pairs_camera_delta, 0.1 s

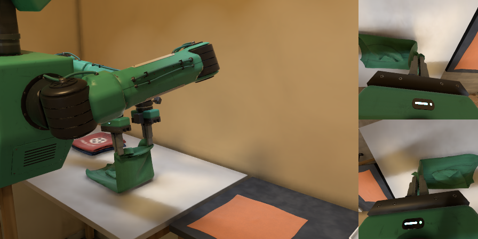R -211 112 1319, 11 98 17, -73 -4 68, 6. L -116 82 1416, 11 98 17, 74 3 -67, 4. Base. Camera 631, 1 -96 -28

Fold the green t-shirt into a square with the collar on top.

R: position x=-20 y=-6 z=+17 rotation rx=-1.0 ry=+0.2 rz=-0.7 grip=-1 | L: position x=-20 y=-6 z=+17 rotation rx=-0.5 ry=+0.3 rz=-0.5 grip=-4 | base forward=+0 left=+0 turn_left=+0.0
